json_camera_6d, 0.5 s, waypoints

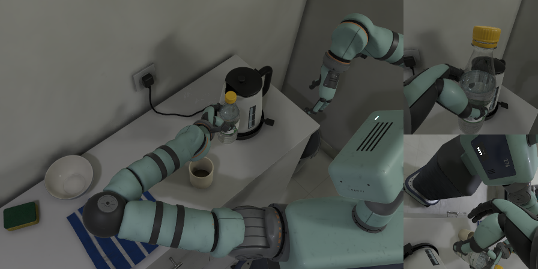R 293 -97 1017, -29 21 93, -14 96 -26, 53, tips 13 7 105, 18 72 105, 3 72 105. L 76 -47 1119, 72 9 69, 36 80 -49, 52, tips 13 -8 105, 18 -72 105, 3 -72 106. Camera 1163, 0 -52 -86
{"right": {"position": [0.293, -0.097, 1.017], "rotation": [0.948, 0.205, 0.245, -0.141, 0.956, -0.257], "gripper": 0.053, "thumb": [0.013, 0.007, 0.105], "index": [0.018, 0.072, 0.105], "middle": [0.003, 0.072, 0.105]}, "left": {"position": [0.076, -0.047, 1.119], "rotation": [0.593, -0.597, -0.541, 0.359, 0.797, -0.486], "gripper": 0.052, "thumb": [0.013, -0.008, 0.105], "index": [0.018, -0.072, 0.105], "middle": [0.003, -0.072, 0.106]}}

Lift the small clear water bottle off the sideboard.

{"right": {"position": [0.295, -0.097, 1.018], "rotation": [0.948, 0.310, -0.068, -0.308, 0.848, -0.431], "gripper": 0.053, "thumb": [0.013, 0.006, 0.105], "index": [0.018, 0.072, 0.105], "middle": [0.003, 0.073, 0.105]}, "left": {"position": [0.167, -0.012, 1.134], "rotation": [0.635, -0.396, -0.663, -0.008, 0.855, -0.518], "gripper": 0.037, "thumb": [0.016, -0.034, 0.100], "index": [0.017, -0.054, 0.104], "middle": [0.004, -0.062, 0.104]}}
